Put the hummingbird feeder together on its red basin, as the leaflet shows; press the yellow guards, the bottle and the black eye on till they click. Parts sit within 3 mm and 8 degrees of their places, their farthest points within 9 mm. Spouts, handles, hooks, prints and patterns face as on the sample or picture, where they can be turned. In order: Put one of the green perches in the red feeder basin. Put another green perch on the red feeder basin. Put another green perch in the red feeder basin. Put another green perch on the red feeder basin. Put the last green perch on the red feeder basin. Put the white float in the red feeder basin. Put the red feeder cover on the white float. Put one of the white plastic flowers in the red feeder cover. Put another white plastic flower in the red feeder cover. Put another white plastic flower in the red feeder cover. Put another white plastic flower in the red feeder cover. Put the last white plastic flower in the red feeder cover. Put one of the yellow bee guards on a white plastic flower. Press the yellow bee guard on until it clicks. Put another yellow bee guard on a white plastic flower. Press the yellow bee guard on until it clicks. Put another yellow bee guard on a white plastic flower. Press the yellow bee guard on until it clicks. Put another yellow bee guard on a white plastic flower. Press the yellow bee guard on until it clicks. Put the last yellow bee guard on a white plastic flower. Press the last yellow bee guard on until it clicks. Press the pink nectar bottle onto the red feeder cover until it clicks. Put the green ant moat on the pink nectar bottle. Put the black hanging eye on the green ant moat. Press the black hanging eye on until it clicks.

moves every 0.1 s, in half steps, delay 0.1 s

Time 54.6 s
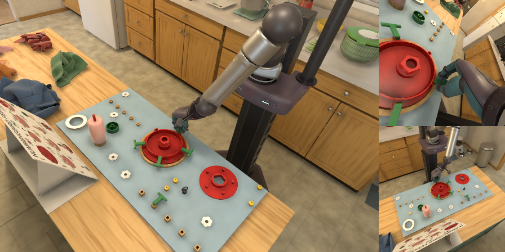C546 R509698436506600504430501571007t515535624i524556625m507557625r489543556l478542551e567568410

Rt500498500i500502500m500502500
Rt500496500i500504500m500504500
Rt500494499i500508499m500507499r500499501l500499501
Ri500507500r500500503
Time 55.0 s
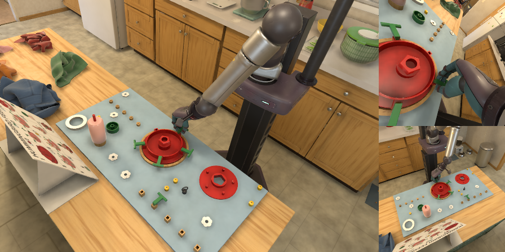C546 R509698437506600504430501571012t515532625i524558626m507559626r489543556l478542551e567568410

Rt500498500r500498506l500498503
Rm499501500r500499504l501498506
R499490502i499500500r501497504l501499504
R498468499r501498503
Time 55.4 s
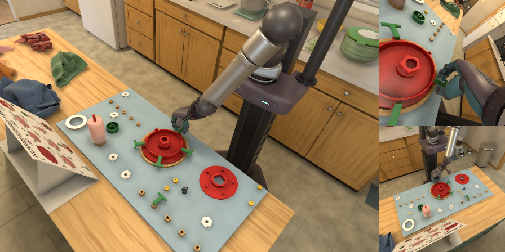C546 R509698436506600504430501571022t515528624i524565625m507565625r490541561l478540556e567568410

R494450482t500498500i500502500m500502500r500499503l500500502
R488446443499498502500r500501503e509458536
R480458404r500500502
R474476373497498503500r500501501l501500501
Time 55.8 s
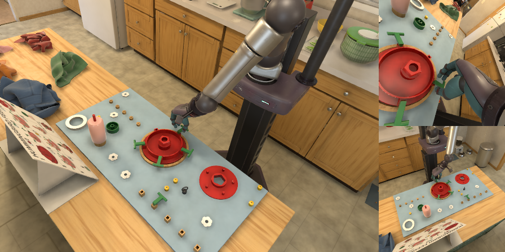C546 R508691432505600504430501571025t514527624i524567625m506566625r490540565l478540558e568563415

R470490362r500500501
R471498358497498503500
R472500356l500499501
R472502356497496503500
